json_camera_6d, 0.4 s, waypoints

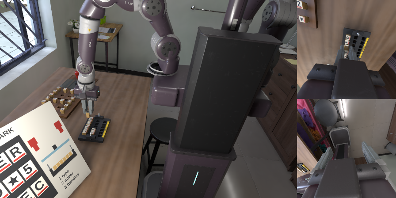R 427 -195 1081, -10 83 54, 99 12 -1, 94. L -270 51 917, -10 83 55, 99 14 -2, 16. Base. Camera 661, 10 -83 -54
{"right": {"position": [0.427, -0.195, 1.081], "rotation": [0.075, -0.537, 0.840, 0.992, 0.123, -0.010], "gripper": 0.094}, "left": {"position": [-0.270, 0.051, 0.917], "rotation": [0.093, -0.543, 0.834, 0.990, 0.137, -0.020], "gripper": 0.016}, "base": [0.000, 0.000, 0.000]}

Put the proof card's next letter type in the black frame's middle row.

{"right": {"position": [0.428, -0.195, 1.081], "rotation": [0.075, -0.538, 0.840, 0.992, 0.124, -0.010], "gripper": 0.094}, "left": {"position": [-0.239, 0.081, 0.899], "rotation": [0.076, -0.541, 0.837, 0.993, 0.120, -0.013], "gripper": 0.013}, "base": [0.000, 0.000, 0.000]}
